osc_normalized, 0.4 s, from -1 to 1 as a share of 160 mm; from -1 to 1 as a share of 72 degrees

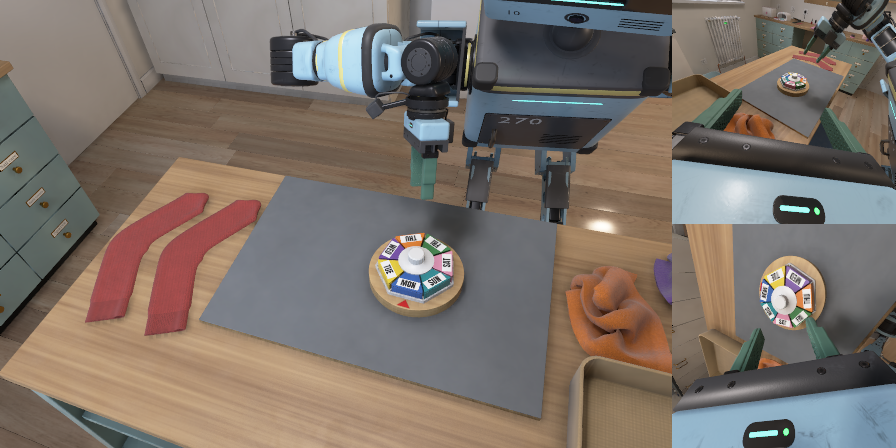R 472 -244 1000, 42 2 -91, -85 -34 -40, 59. L 408 189 1072, 40 -88 -24, -91 -39 -12, 110. Base. Camera 1101 -201 1600, -64 -21 -74, -21 97 -9

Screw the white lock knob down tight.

done
